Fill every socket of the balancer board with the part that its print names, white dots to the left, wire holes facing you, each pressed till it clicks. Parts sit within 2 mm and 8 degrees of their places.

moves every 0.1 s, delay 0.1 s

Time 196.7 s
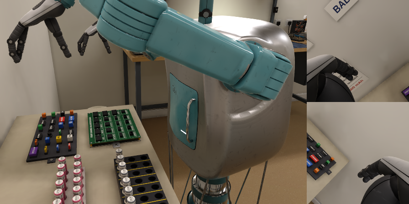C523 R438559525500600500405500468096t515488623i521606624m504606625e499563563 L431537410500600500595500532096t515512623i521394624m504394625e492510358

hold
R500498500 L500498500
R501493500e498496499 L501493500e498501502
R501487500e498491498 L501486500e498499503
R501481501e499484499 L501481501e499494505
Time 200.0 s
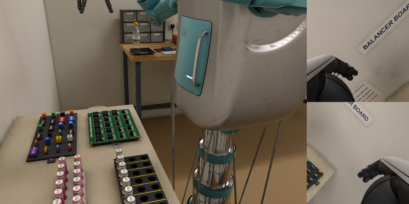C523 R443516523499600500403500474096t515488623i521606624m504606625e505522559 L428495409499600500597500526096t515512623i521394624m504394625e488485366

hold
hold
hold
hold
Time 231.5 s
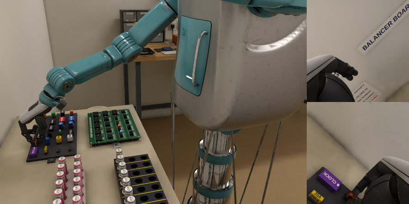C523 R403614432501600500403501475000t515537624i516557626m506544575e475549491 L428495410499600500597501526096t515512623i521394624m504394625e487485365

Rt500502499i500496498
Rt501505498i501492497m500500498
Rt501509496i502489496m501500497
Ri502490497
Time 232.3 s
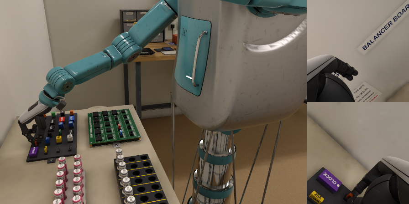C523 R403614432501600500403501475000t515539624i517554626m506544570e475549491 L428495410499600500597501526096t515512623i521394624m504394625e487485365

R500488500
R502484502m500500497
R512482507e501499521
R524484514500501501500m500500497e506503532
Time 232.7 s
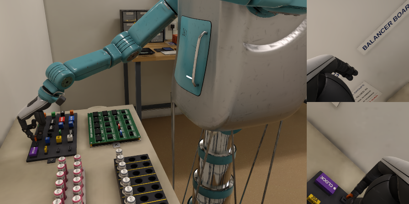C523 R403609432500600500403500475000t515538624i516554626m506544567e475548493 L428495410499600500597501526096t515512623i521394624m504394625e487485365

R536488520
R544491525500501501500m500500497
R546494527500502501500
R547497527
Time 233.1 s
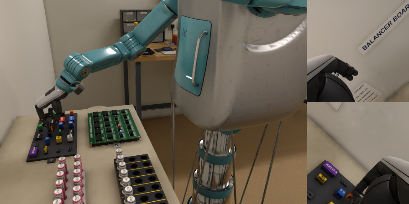C523 R418603440498600500403498476000t515538624i516554626m506544564e480551509 L428495410499600500597500525096t515512623i521394624m504394625e487485365

R548499527500501500500
R548500528500502501500e526498538
R548501528500502501500e526494537
R547502528
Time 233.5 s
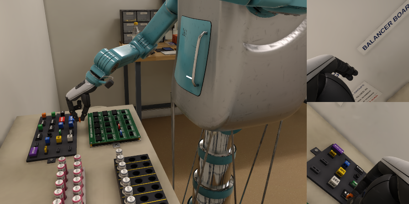C523 R438602452497600499402496479000t515538624i516554625m506544563e492552526 L428495410499600500597500526096t515512623i521394624m504394625e487485365

R547504527500501500500
R545507526500502501500
R539511521
R530514516500501500500
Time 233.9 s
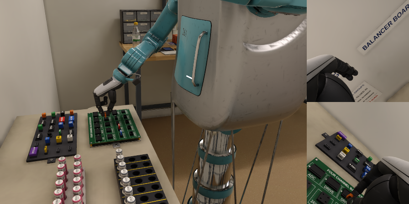C523 R458604464495600499402495481000t515538624i516554625m506544563e504548540 L428495410499600500597500526096t515512623i521394624m504394625e487485365

R516512509
R504509503
R500507500
R500506500
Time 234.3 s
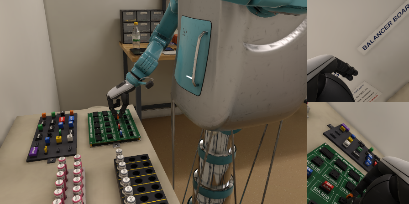C523 R466608468495600499402495482000t515538624i516554625m506544563e510547544 L428495410499600500597501526096t515512623i521394624m504394625e487485365

R500504500
hold
hold
hold
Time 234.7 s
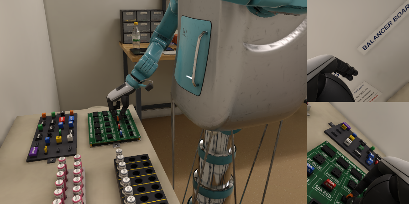C523 R466610468495600499402495482000t515538624i516554625m506544563e510547543 L428495410499600500597501526096t515512623i521394624m504394625e487485365

R499500500499500501500
R499501500499499501500
R499502500500499501500
R500503500
R501503500e497499500
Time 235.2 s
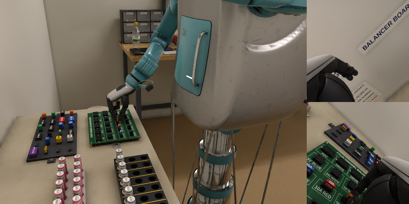C523 R466610468494600498402493481000t515538624i516554625m506544563e510547544 L428495410499600500597501526096t515512623i521394624m504394625e487485365

R501503501e497499500
hold
hold
R500502500
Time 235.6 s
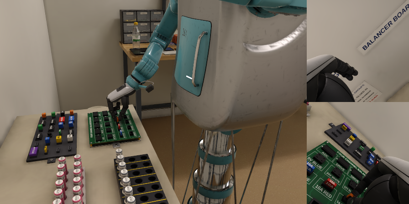C523 R466611468493600498402493481000t515539624i516554625m506544563e510547544 L428495410499600500597501526096t515512623i521394624m504394625e487485365

hold
hold
R501502500500498501500t502512497i502488496m500501500
R501503500500497502500t503521492i504479491m500500501
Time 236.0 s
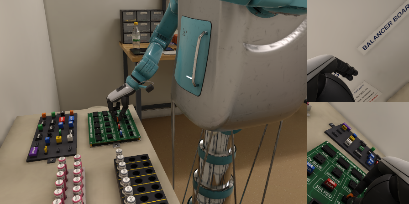C523 R466611468493600498402493481000t515539624i516554625m506544563e509547544 L428495410499600500597501526096t515512623i521394624m504394625e487485365

R502505501499498503500t504529486i506471484
R502507501499499503500i506470483
R503508501500500503500i506469483m500501499
R503509501500500502500
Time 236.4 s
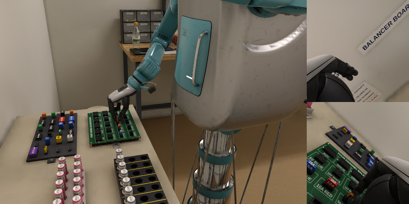C523 R466611468489599497403488478000t515541623i516554626m506544564e511547545 L428495410499600500597501526096t515512623i521394624m504394625e487485365

Rt504527487
hold
hold
Rt506532482i508462476
R501508502500500500500t506534481i508461475
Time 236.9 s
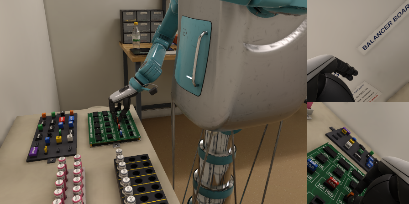C523 R467612468486599496403486478000t515541623i517554626m506545563e512547545 L428495410499600500597501526096t515512623i521394624m504394625e487485365

R502509502
R502510502501500500500
R503512501501500500500
R503512502500500500500t505535480
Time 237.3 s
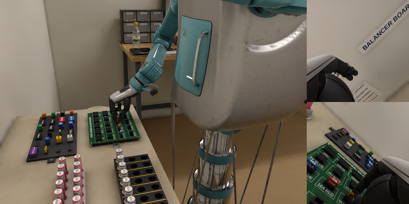C523 R467612468485599496404484478000t515542623i516554626m506545563e512547545 L428495410499600500597501526096t515512623i521394624m504394625e487485365

hold
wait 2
R502510501
hold
R501505501
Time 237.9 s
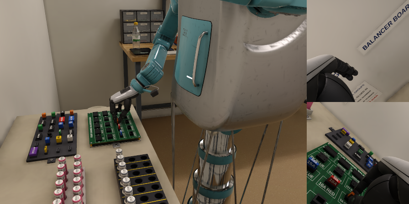C523 R467613468483598495404483479000t514542623i516554626m506545563e513547545 L428495410499600500597501526096t515512623i521394624m504394625e487485365

R499501500
R499501500
R500501500
hold
hold
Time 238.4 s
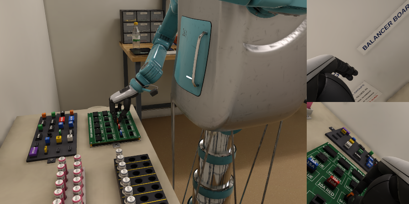C523 R467613468485599496404484478000t515541623i516554626m506545563e513547545 L428495410499600500597501526096t515512623i521394624m504394625e487485365

R500501500t503519492i504478491
Rt500501500i500499500
Rt500499500i500501500
R499501500t500498500i500501500
Rt500498499i500501499
Rt500498499i500502499
Rt500495500i499505499m500498503
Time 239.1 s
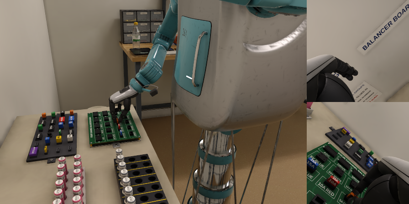C523 R466613468485599496404484478000t514538623i516557626m506545563e513547544 L428495410499600500597501526096t515512623i521394624m504394625e487485365

Rt501494501m500499504
Rt501496501i500503500m500499508
Rm500500504
R500499500t500500501i500499500
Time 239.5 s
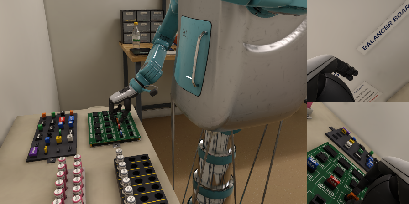C523 R466613468485599496404484478004t515533624i515561625m507544567e513547544 L428495410499600500597501526096t515512623i521394624m504394625e487485365

Rm500500502
R500497500
R500494500
R500492500m500500502
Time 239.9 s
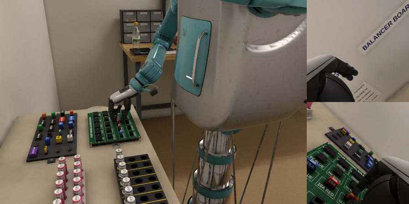C523 R466612468485599496404484478004t515533625i516560625m507544571e512547545 L428495410499600500597501526096t515512623i521394624m504394625e487485365

R500492500m500500502
R495490496m500500502
R487488489500500499500m500500502
R477488480501500498500
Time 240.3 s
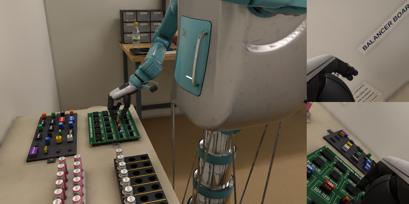C523 R466608468485599496404484478004t515533625i516560625m507544573e512547545 L428495410499600500597501526096t515512623i521394624m504394625e487485365

R467490471501499497500e474514472
R462493465501499497500e469515466
R461496464501499497500
R461498464501499496500
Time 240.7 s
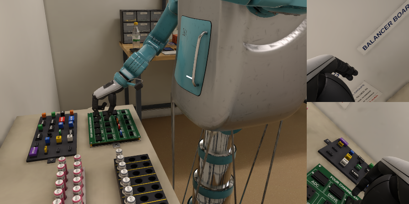C523 R453604456488599497403488477004t515533625i516560625m507544574e501552534 L428495410499600500597501526096t515512623i521394624m504394625e487485365

R461499465500500496500
R461501465500500497500
R460502464501499497500
R460504464501499497500e474495455
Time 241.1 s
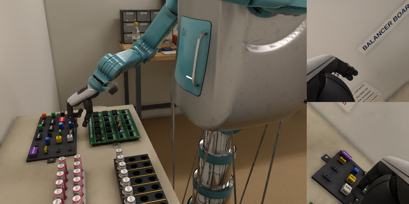C523 R436604441494600498403494477004t515533625i516560625m507544574e490556516 L428495410499600500597501526096t515512623i521394624m504394625e487485365

R461506465500499497500e476491455
R465509470500500498500e481491458
R473513476500500499500
R483514485500499499500
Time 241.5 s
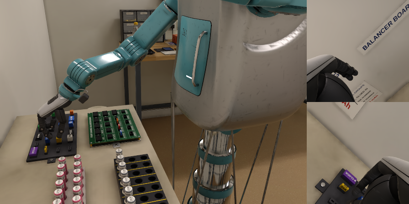C523 R420607426500600500403500476004t515533625i516560625m507544574e480553496 L428495410499600500597501526096t515512623i521394624m504394625e487485365

R493514494
R498512500
R500510501
R500506501
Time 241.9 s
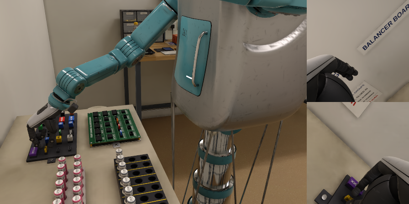C523 R415612422501600500403501475003t515533625i516560625m507544574e478552489 L428495410499600500597501526096t515512623i521394624m504394625e487485365

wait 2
R500500500
hold
Rt500506500i500496500
hold
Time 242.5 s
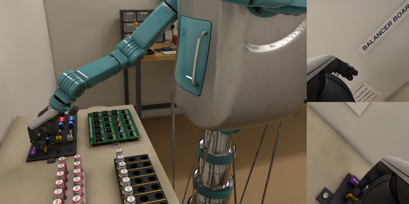C523 R415614422501600500403500475004t515533625i516560625m507544574e479553489 L428495410499600500597501526096t515512623i521394624m504394625e487485365

Rt500506500i501495500
Rt500506500i501495500
Rt500501499i500498500
Rt500505498i500496498m500500499
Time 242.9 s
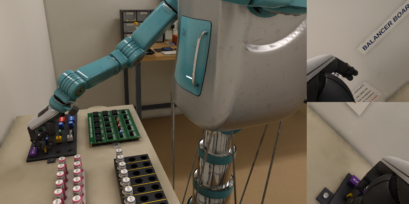C523 R415614422501600500403500475000t515539625i516556626m507544574e479553489 L428495410499600500597501526096t515512623i521394624m504394625e487485365

Rt501509496i501492496m500500497
Ri501491496
Rt501509497m500500497
Rm500500497
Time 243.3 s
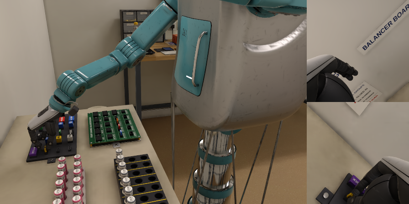C523 R415614422501600500403500475000t515540624i516555625m507544571e479553489 L428495410499600500597501526096t515512623i521394624m504394625e487485365

Rm500500497
Rm500500497
hold
Rm500500497
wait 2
R500498500m500500497
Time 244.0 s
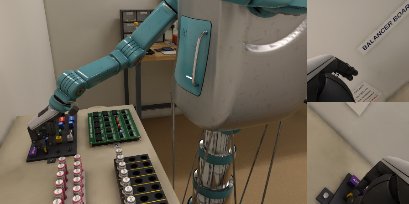C523 R415614422501600500403500475000t515540624i516555625m507544566e479553489 L428495410499600500597501526096t515512623i521394624m504394625e487485365

R500496500
R500491500
R500485501m500501499
R504483505
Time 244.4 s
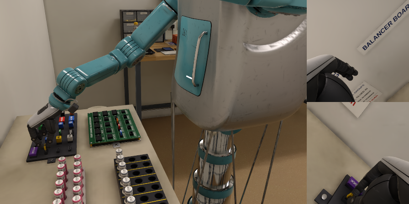C523 R415611422500600500403500475000t515540624i516555625m507544563e478552489 L428495410499600500597501526096t515512623i521394624m504394625e487485365

R511484513500501500500
R519487523
R526490531500501501500
R530493536500501501500
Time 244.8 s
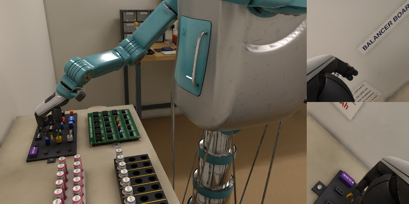C523 R421604429500600499403500476000t515540624i516555625m507545563e480553498 L428495410499600500597500526096t515512623i521394624m504394625e487485365

R532495537500502501500e517501544
R532497537
R532499537500501500500
R531500538500501501500
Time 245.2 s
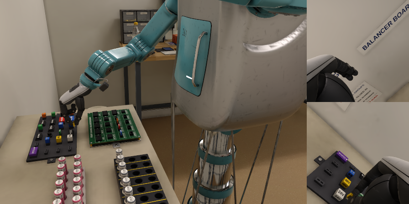C523 R435602445498600499403498478000t515540624i516555625m507545563e487554517 L428495410499600500597500526096t515512623i521394624m504394625e487485365

R531500538500501501500
R531501538
R531503538500502500500e522480538
R531504537500502501500
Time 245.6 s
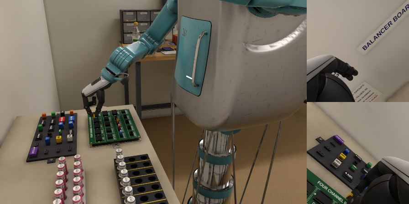C523 R448602462496600499402496479000t515540624i516555625m507545563e498550535 L428495410499600500597501526096t515512623i521394624m504394625e487485365

R531505537500501501500
R528508533500501500500
R522512526500501500500
R514513516
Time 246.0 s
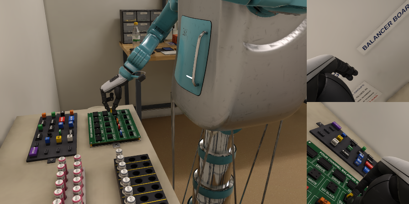C523 R461605477495600498402495481000t515540624i516555625m507545563e507539549 L428495410499600500597501526096t515512623i521394624m504394625e487485365

R506510507
R501507502
R500506500
R500505500
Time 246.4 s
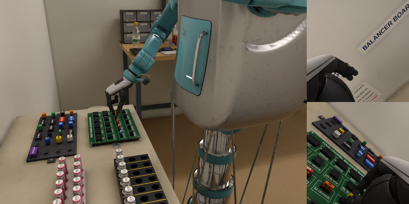C523 R463609480495600498402495482000t515540624i516555625m507545563e510537551 L428495410499600500597501526096t515512623i521394624m504394625e487485365

hold
hold
hold
R500500500500501500500
R500501500500502500500
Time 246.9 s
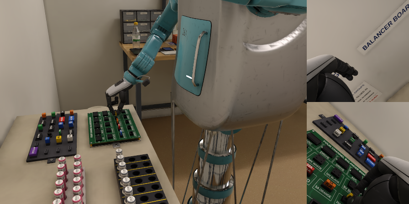C523 R463610480495600499402495482000t515540624i516555625m507545563e511538551 L428495410499600500597501526096t515512623i521394624m504394625e487485365

R500502499
R500503500
R500503500
R501503500
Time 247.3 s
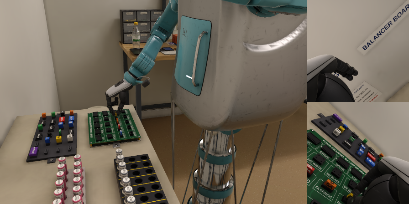C523 R463611479495600499402495483000t515540624i516555625m507545563e511539551 L428495410499600500597501526096t515512623i521394624m504394625e487485365

R501503500
Rt502508497
hold
hold
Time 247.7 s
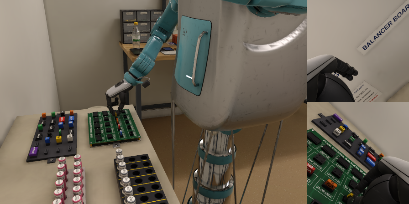C523 R463611479495600499402495483000t515540624i516555625m507545563e511539550 L428495410499600500597501526096t515512623i521394624m504394625e487485365

R501503501500497502500t503516494i503485494m500500501
R502503501499495504500t504525489i505476488
R503505501499496504500t505529486i506472485
R503507500499498503500m500500499
